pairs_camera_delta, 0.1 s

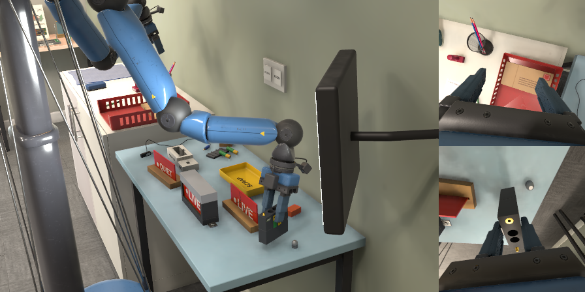R 143 184 1440, -17 97 17, 71 24 -67, 35. L -277 -436 2346, 27 68 68, 50 51 -70, 94. Base. Camera 824, -5 -92 -38

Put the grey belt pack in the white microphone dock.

R: position x=+1 y=-5 z=+1 rotation rx=+0.3 ry=-2.0 rz=-0.5 grip=-10 | L: position x=+0 y=+0 z=+0 | base forward=+0 left=+0 turn_left=+0.0
